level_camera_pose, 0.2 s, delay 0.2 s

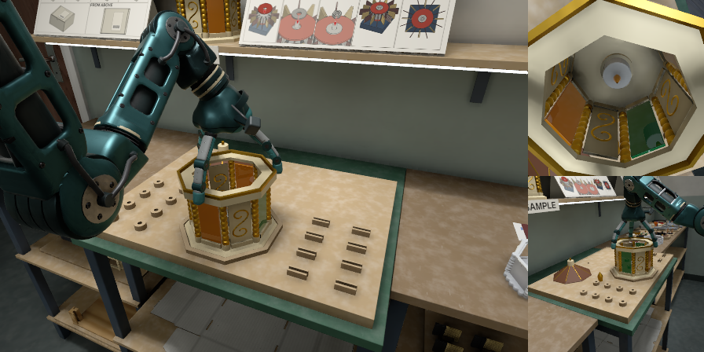R -73 295 537, 0 100 0, -99 0 -12, 148, tips 0 -94 146, 80 46 147, -81 47 146. Base. Camera 1242, -1 49 87, 100 1 0
R482574384500600500401500488148t500500500i500500500m500500500 B500500500

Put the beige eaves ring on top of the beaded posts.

R482575384t500500499i501500500m499500500
